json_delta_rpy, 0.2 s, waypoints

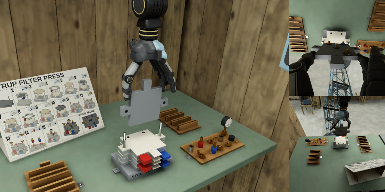R 560 394 1158, 1 -2 -100, 40 -92 3, 120, tips 0 -74 176, 30 107 171, 0 69 179, -30 95 176. Base. Camera -208 553 1481, 90 -18 -40, -17 -98 6

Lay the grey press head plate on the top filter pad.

{"arm": {"position": {"x": 6.6, "y": 3.2, "z": -13.2}, "grip": 0.69, "thumb": {"thumb_x": 0.0, "thumb_y": 32.1, "thumb_z": 0.6}, "index": {"index_x": 0.0, "index_y": 0.3, "index_z": -0.2}, "middle": {"middle_x": 0.0, "middle_y": -47.2, "middle_z": -3.9}, "ring": {"ring_x": 0.0, "ring_y": -0.4, "ring_z": 0.2}}, "base": {"forward": -0.1, "left": 0.0, "turn_left": 0.0}}
